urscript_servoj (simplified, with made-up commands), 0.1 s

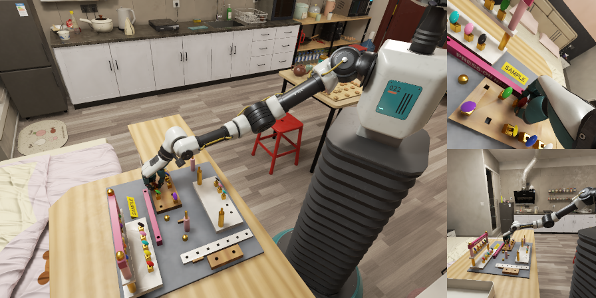R joints 32 39 43 28 -46 6, 501 -641 47, 0 0 -100, 85 -52 0, 3, tips 15 34 124, 15 60 126, 7 44 71, -10 40 63, -21 40 57. Torso joints 452. Base. Camera 949 -52 801, -66 -42 -62, -56 82 5
servoj([0.5660, 0.6755, 0.7507, 0.4961, -0.8102, 0.1016])
rq_move(248)
set_thumb([0.015, 0.034, 0.124])
set_index([0.015, 0.060, 0.126])
set_middle([0.007, 0.044, 0.071])
set_ring([-0.010, 0.040, 0.063])
set_little([-0.021, 0.040, 0.057])
set_torso([0.452])
set_base([0.000, 0.000, 0.0000])

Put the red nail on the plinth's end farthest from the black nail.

servoj([0.5342, 0.6975, 0.8359, 0.5004, -0.8647, 0.1392])
rq_move(255)
set_thumb([0.016, 0.047, 0.119])
set_index([0.017, 0.046, 0.121])
set_middle([0.007, 0.044, 0.068])
set_ring([-0.010, 0.040, 0.061])
set_little([-0.020, 0.041, 0.055])
set_base([0.000, 0.000, 0.0001])
